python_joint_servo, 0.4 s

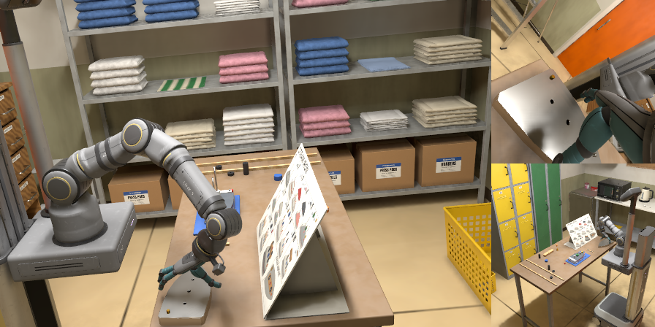R joints 8 58 -35 78 19 89 139, 374 -215 29, 2 17 -98, -99 14 0, 81, tips 13 -31 89, 18 110 90, 3 110 90. Torso joints 576. Base. Camera 539 -1214 728, 0 93 -36, 100 -3 -9
arm.servo_j([0.139, 1.017, -0.611, 1.364, 0.324, 1.560, 2.434])
arm.gripper.move(0.081)
arm.move_thumb(0.013, -0.031, 0.089)
arm.move_index(0.018, 0.110, 0.090)
arm.move_middle(0.003, 0.110, 0.090)
torso.move(0.576)
base.move(0.000, 0.000, 0.000)

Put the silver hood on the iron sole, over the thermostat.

arm.servo_j([0.146, 1.055, -0.598, 1.354, 0.338, 1.531, 2.437])
arm.gripper.move(0.080)
